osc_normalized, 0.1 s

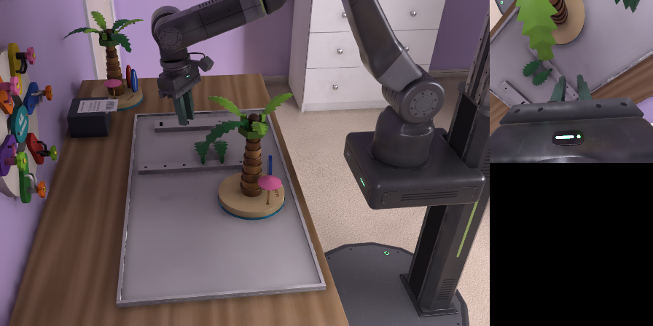R 620 -3 214, -13 8 -99, 55 84 0, 22. Base. Camera 625 1091 838, -11 -81 -57, -99 12 2

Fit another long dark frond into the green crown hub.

[-0.014, -0.092, -0.106, 0.061, 0.048, -0.212, 0.60, 0.000, 0.000, 0.000]
